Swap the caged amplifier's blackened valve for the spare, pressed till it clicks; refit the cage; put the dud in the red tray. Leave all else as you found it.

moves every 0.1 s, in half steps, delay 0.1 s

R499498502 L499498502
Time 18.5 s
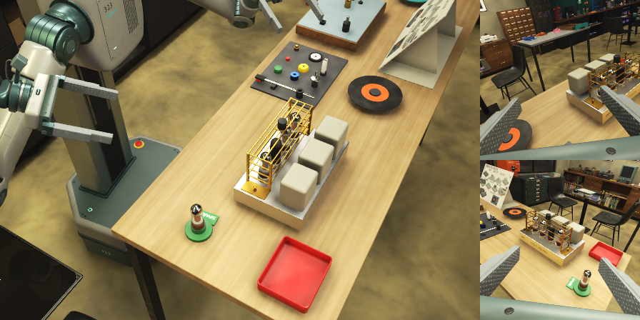C548 R426687447593537507507501400128e334741437 L542698556542527413410503457128e500751658

B500495497
B501482488
B501466479
B501457474
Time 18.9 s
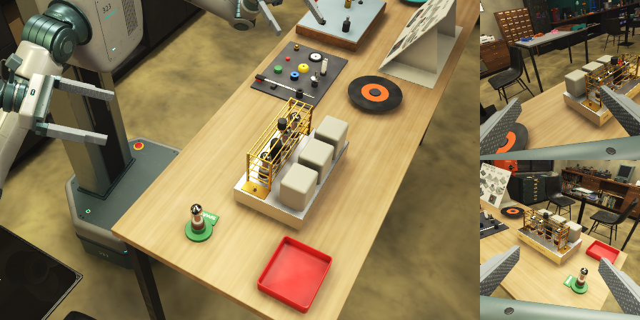C548 R420687441593537504504501400128e326741432 L539699546539527412408502460128e500751648

B501458475
B501469481
B500487491
hold
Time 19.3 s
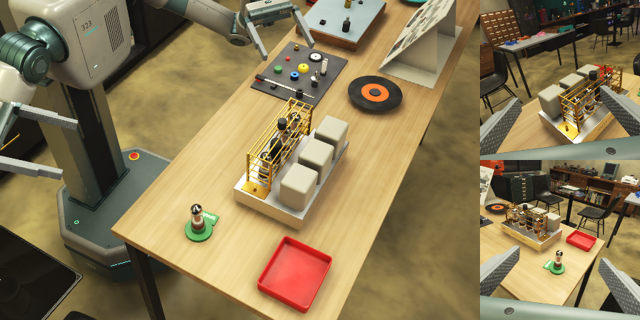C548 R405688423593537500499502400128e313741422 L530698520534528410406503465128e498751629

hold
hold
hold
hold
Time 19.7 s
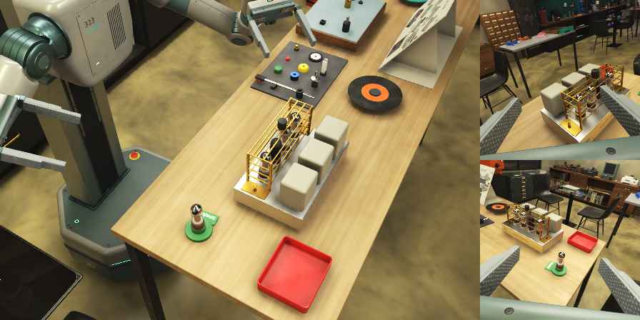C548 R407687426593537499499501400128e314741424 L532698524534527410406503465128e498751629

hold
hold
hold
hold
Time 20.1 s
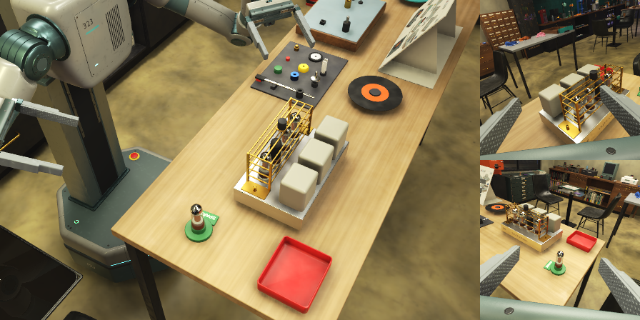C548 R407687425593537499499501400128e313741423 L531698523534527410406503465128e498751629

hold
hold
L495500491505498503460
L493502475510496505460
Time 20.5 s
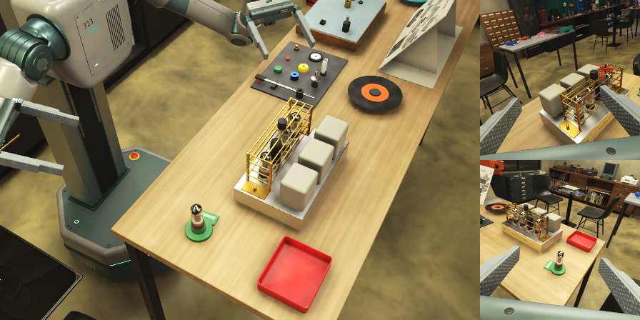C548 R407687425593537499499501400128e313741423 L531698523534528410406503465114e499751629

L487504450517492509460
L483506428525488513462
L477508411530486516500
L473508404533484519500
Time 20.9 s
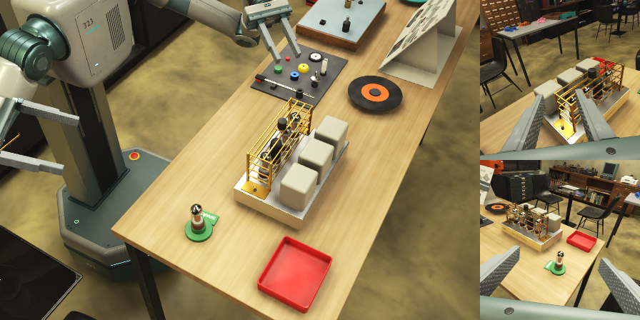C548 R407687425593537499499501400128e313741423 L529700512537541417408501460050e506743614

L472508400535484521500e547404363
L470506400535482521500e547380384
L470506400537482520500e545358401
L471506404537482518500e539346413
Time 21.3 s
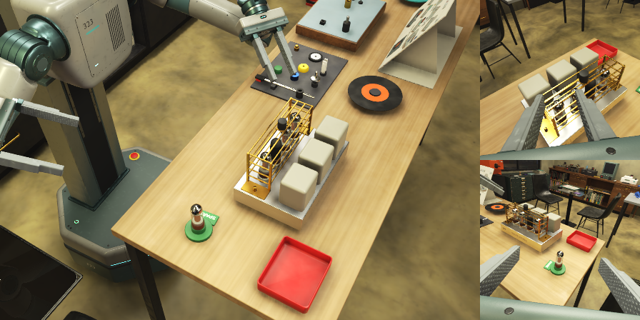C548 R407687425593537499499501400128e313741423 L525702494538562431413499451050e514724593

L472508408535484519500e525350415
L475508416530486518500e511360419
L480504433524488516500e501388433
L486502452518492511500e496416451
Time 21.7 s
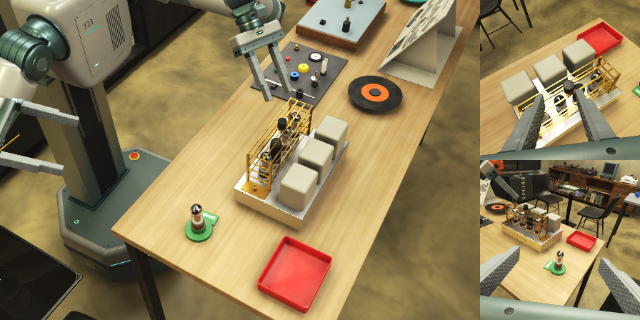C548 R407688425593537499499502400128e313741423 L521703478536577448418500443050e518700580

L491498476e496450472
Le498476488
L498500501
hold
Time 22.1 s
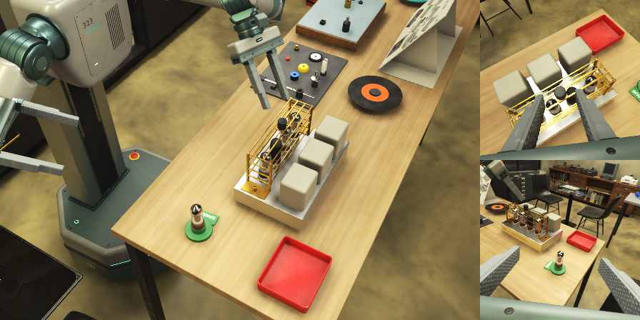C548 R407688425593537499499501400128e313741423 L520703475535580452419501441050e517694576

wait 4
L499496504
hold
L497496505
hold
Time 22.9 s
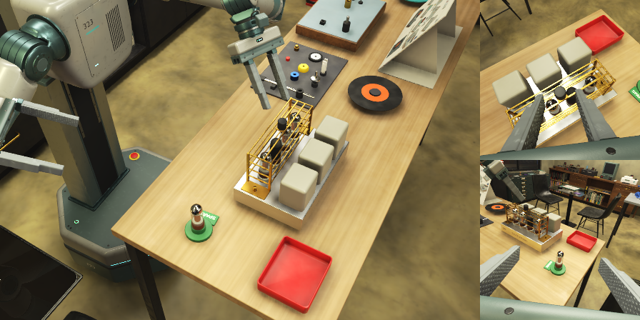C548 R407687425593537499499501400128e313741423 L520703475535580452419500442050e517694577

hold
hold
L505508496
L510522491
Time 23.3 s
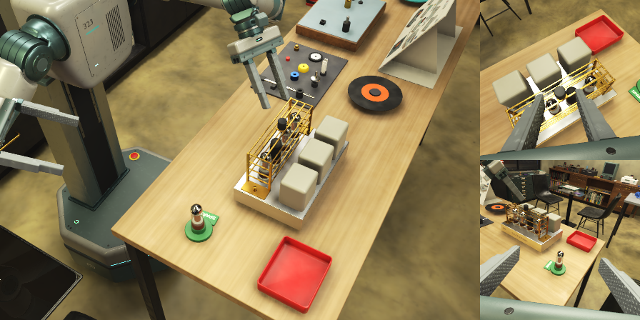C548 R407687425593537499499501400128e313741423 L520703475535580452419500442050e517694577

L518538482501498502500
L520548475
L520548475
L515544479
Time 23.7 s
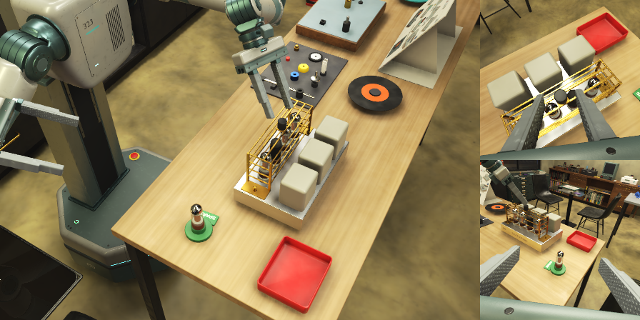C548 R407687425593537499499502400128e313741423 L523711471535581453419500441050e517698575

L511534486
L509528489
hold
hold
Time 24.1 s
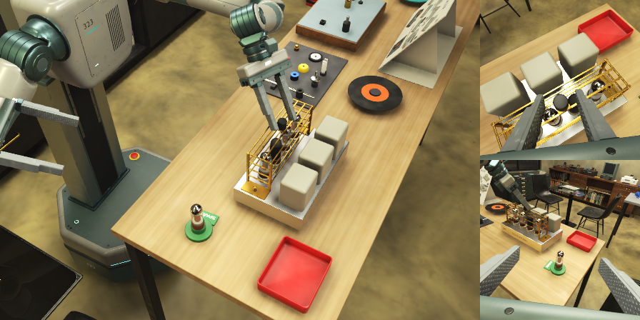C548 R407687425593537499499501400128e313741423 L525716468535581453419500441050e516701575

hold
L499498502500500500460
L499498502500500500460
L499498502500500500460
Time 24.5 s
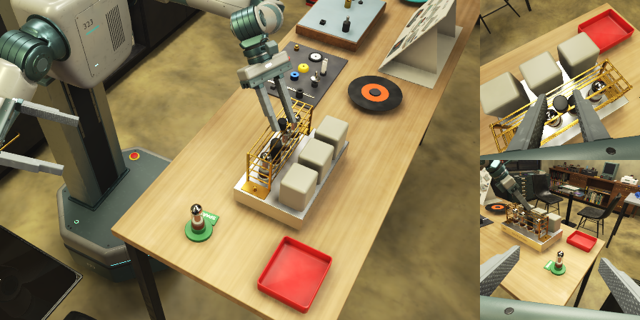C548 R407687425593537499499501400128e313741423 L525717468535581453419500441023e516701575

L499498504500500500490
L499498504500500500490
L499498504500500500490
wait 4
R513500500500500500460 L499484502
R530504495500500500460 L499466502
R557508489501500502460 L499436502
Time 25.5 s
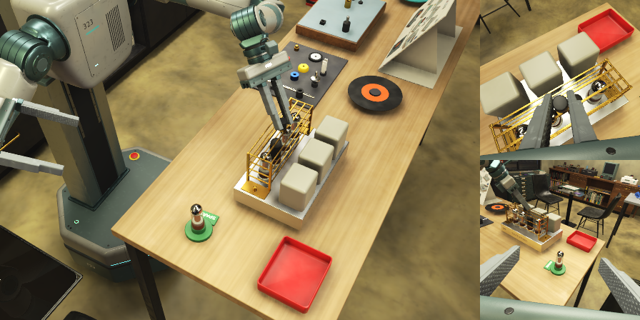C548 R408688425593537499499502400107e314741423 L525716468534581453419500441023e516700574

R579512485499502502460 L499412502
R600514485499502502461 L499388504498500499500
R613516487499504502500 L493378506
R619518494501504504500 L471386521e499414498
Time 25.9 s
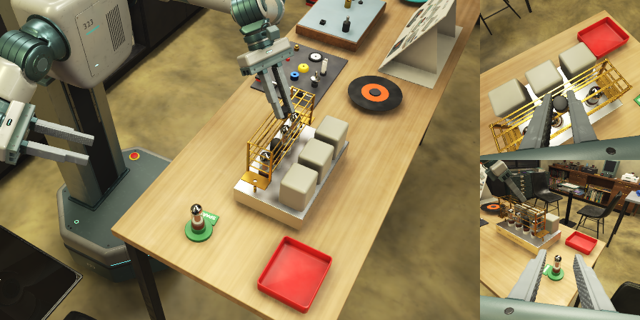C548 R422690422592539499498502400044e315734418 L525702468535581453419500441023e516689572

R621518501501504504500 L444406536e502414514
R622516509499504504500 L418440554e510420539
R617514515499504504500 L406470562e512424553
R597512517499504504500 L417498558e509446545
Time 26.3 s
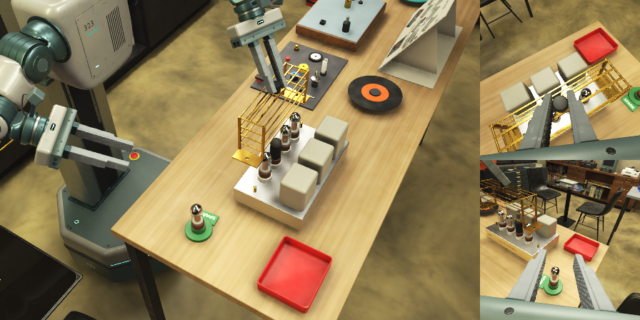C548 R443693422591542497496502400044e317714408 L516687474535580452419500441023e517674576

R574510516 L437514546e507478529
R555506511501502502500 L452520533e504500513
R548506507501502502500e497302497 L458522527e503502510
R547504509501502502500 L458526527e502490514
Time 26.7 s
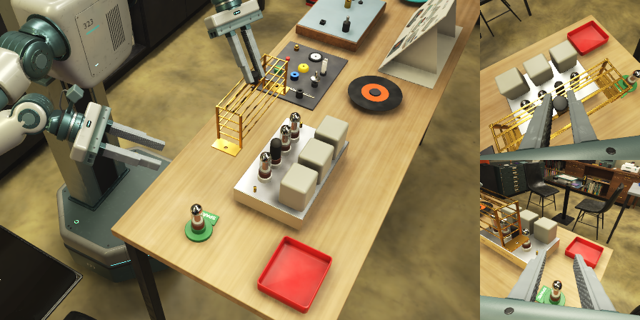C548 R456695424590544496494502400044e317685404 L505689481535580452419500441023e518672581

R560506518499502504500 L461546529e507500523
R572508524e590314507 L462568528e508520519
R575510526499500504500e599360504 L471594521e510550512
R563510523501500504500 L483612513e509568510
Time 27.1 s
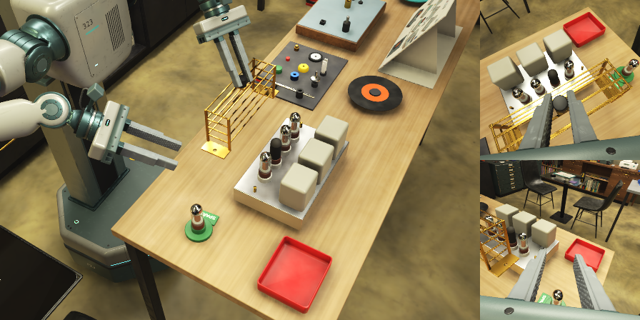C548 R466697426589545494492502400044e328653406 L498698485535580452419500441023e519674584

R539506513 L490618507
R517500507 L493612504
L495592506
L495570506
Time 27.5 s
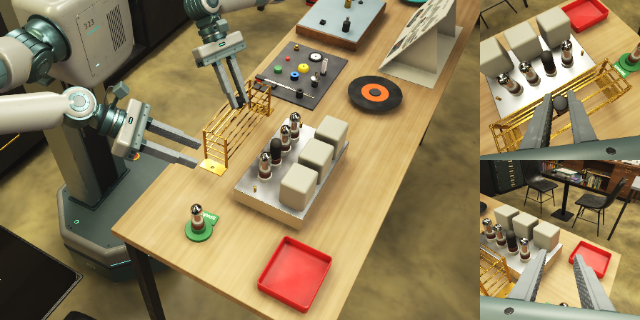C548 R473698428588547494492502400044e335648406 L497718485535580452419500441023e520687585

L499542504
hold
hold
hold
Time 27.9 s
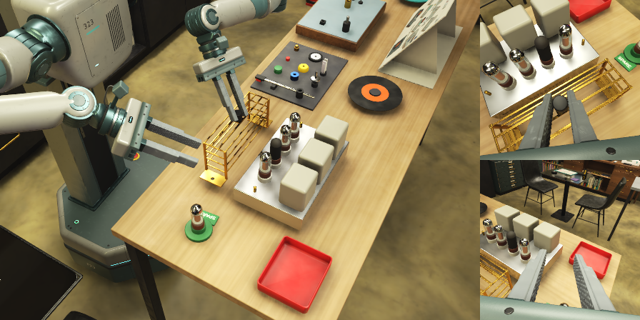C548 R473698428588547494492502400044e335648405 L497726486535581452419500441023e520691586

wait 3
R499496504
R497496505
hold
R497496505
hold
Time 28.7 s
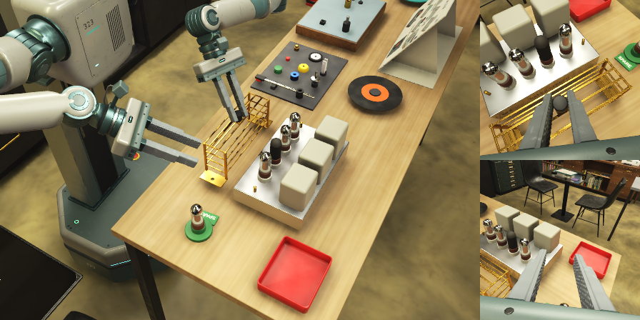C548 R473698428588547494492502400044e335648405 L497726485535581452419500441023e520691586

hold
L497504505
L497514505
L499522502
L499524502
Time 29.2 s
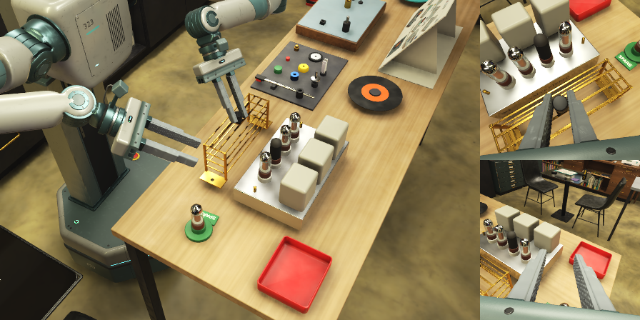C548 R473698428588547494492502400044e335648406 L497728486535581452419500441023e520692586

L499524502
L499522502
L499514502
hold
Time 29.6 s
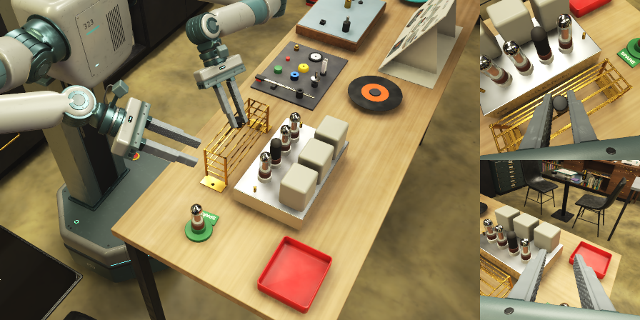C548 R473698428588547494492502400044e335648405 L497732485535581452419500441023e520695586

hold
R494504495504502499500 L499502504500500500525
R488510489509506495500 L499500504
R480522475518510490500 L497488505
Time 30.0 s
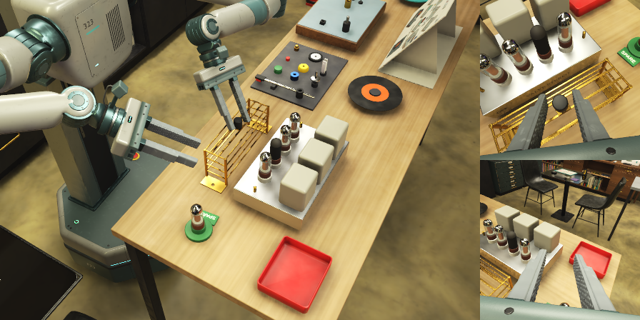C548 R473698427588546494491504400044e334650405 L497733486535581452419500441048e520695586

R471530465525514486500 L494470508
R466538456531518485500 L492446515
R463544453535520483500 L493426525
R463548455537522483500 L506418546
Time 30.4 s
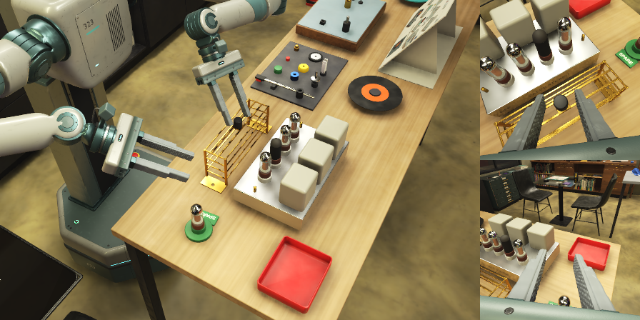C548 R468705420591540493483522404044e324670403 L496725487535581452419500441048e520691587

R466552456537522483500 L520418565e511444557
R471558461537522485500 L535432583
R478560467536520487500 L543444589
R490550480529516493500 L537464575
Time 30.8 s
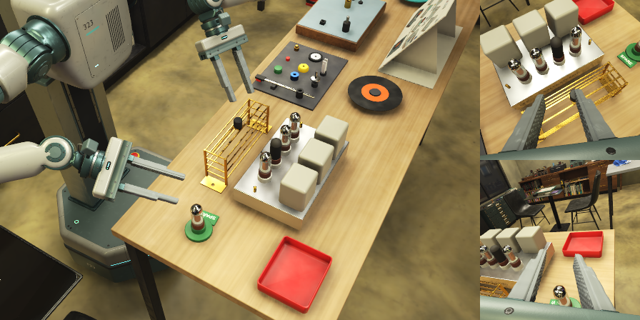C548 R463715413594534489474544414044e316690405 L500713499535580452419500441048e522683599

R500534494520510496500 L526478551
R507522502515506500500 L515488531
R511516507513504500500 L511490524
R509514510511502501500 L511490522
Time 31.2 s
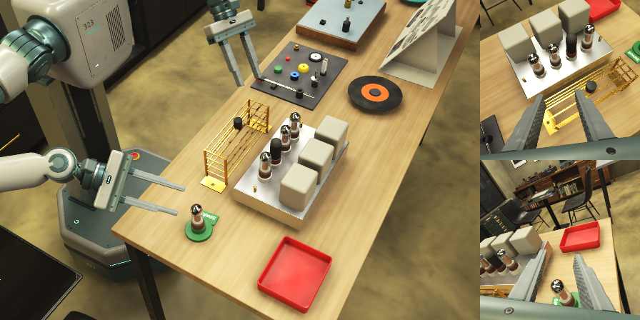C548 R464720412594533488471554421044e318687404 L504710506535581452419500441048e523682608

R510514512511502501500 L509490524
R510514512510502499500e524480489 L509490524
R512514513511502501500e526492488 L509490522
R518512520511500501500e531498486 L510492518
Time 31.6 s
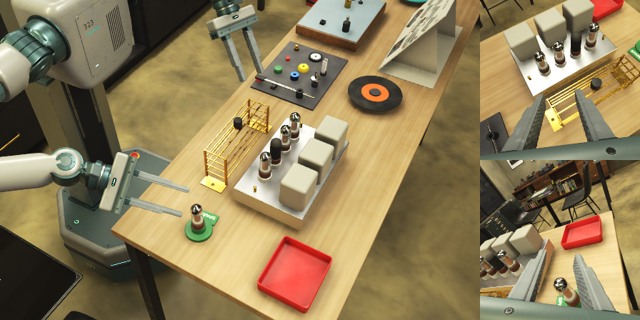C548 R466723413593534489470559425044e321683403 L506709510535581452419500441048e523682612

R524508524511500501500e539496484 L507492515
R529506529511498501500e545490484 L506494513
R531506533511498503500e547490484 L504494513
R531506533511498503500 L504496513
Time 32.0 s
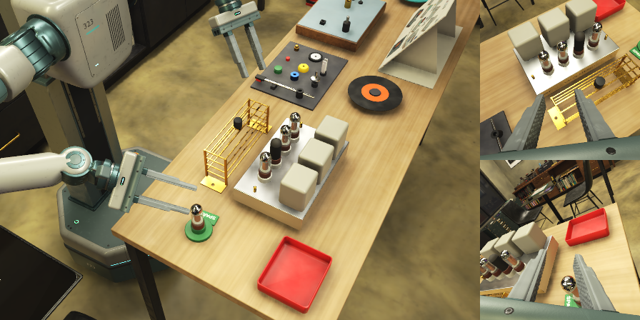C548 R470725417593536492469563429044e328681400 L507708512535581452419500441048e522681614

R534506536509496503500 L504494513
R550504556510492505500 L503496510
R567500578509488510500e611448481
R581496597506484513500e640432485
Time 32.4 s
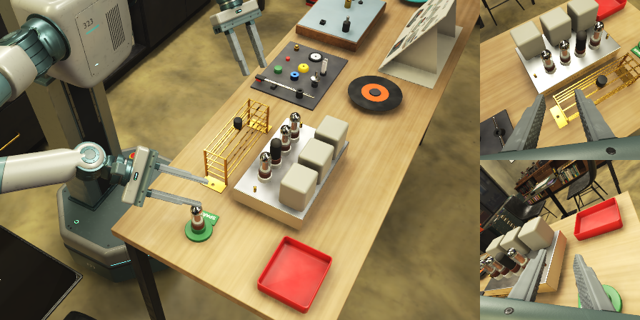C548 R478726426592539498470567432044e340677398 L508707513535581452419500441048e522681616

R586492606502482514500
R583488609496482516500
R579488612493480517500
R575490611485480519500
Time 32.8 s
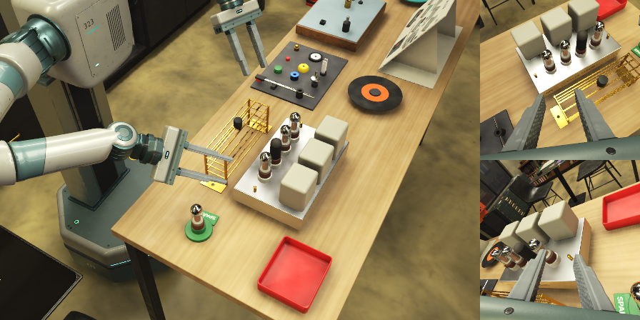C548 R493725443588547507472563428044e365664398 L508708513535581452419500441048e522681616

R570492608477478521500e660390552
R560492595471480521500e650382570
R548490577465484521500e633380581
R538488557462488520500e613394583
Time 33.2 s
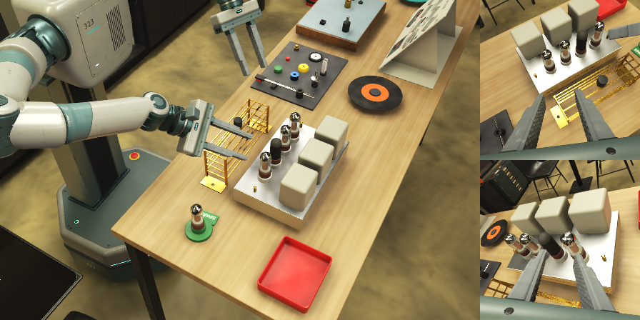C548 R504724460580559509474548416044e389646408 L508708513535581452419500441048e522681616

R530484543460492518500e595414580
R525482528457494517500e579452560
R519482521457496515500e565500530
R515480516458496515500e560548505
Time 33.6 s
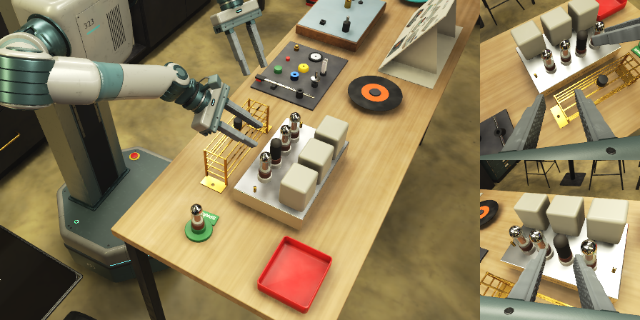C548 R509721466574567496474523406044e403635419 L508708514535581452419500441048e522681616

R512482511462498513500e557580487
R509486508470498511500e550586485
R505488503478500509500e537576485
R501492502487500504500e522552489
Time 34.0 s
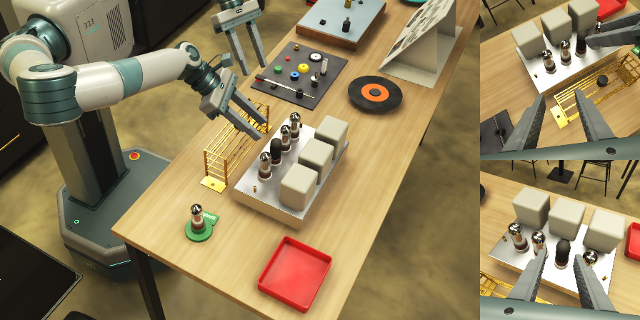C548 R511719468569571484474503403044e411647417 L508708513535581452419500441048e522681616

hold
hold
hold
hold
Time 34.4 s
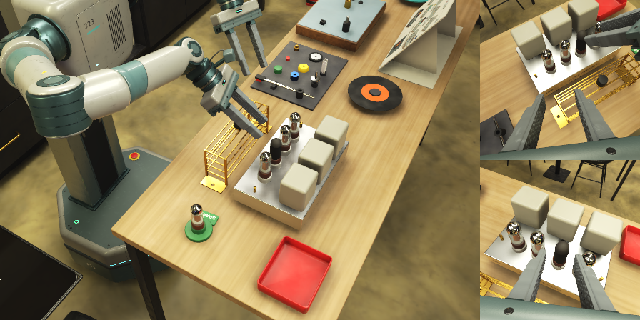C548 R511718468568571482474500403044e412650416 L508708513535581452419500441048e522681616

hold
hold
R500498500
R499500498 L498498499
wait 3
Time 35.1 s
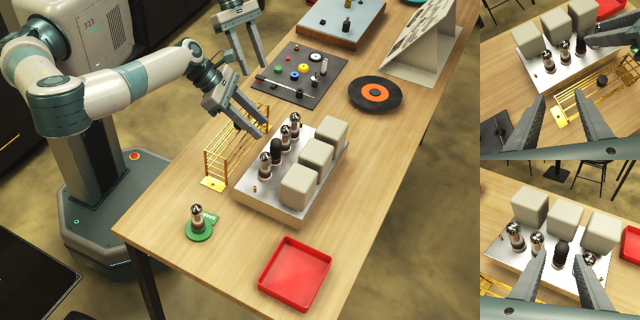C548 R511719467568571482474500403044e412651416 L508708513535581452419500441048e522681615

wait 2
R499496502
Re499506502 Le500504500
Re497510503 Le499508498
Re493514504 L499496502e499512496
Re490516503 L498494501e499514496
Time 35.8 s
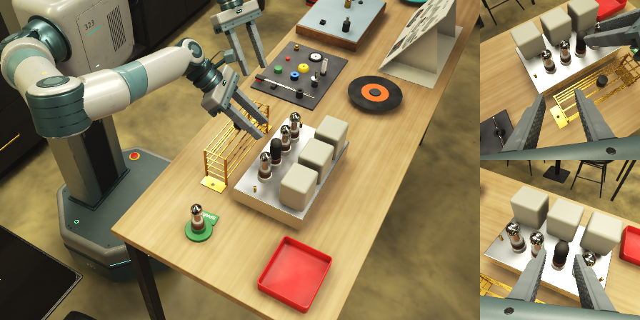C548 R511719467568571482474500403044e412652416 L508708513535581452419500441048e522682615

Re491518505 Le498516494
R496496501e489522505 Le498518494
Re489524505 Le498520492
R498496501e489526505 Le496522493
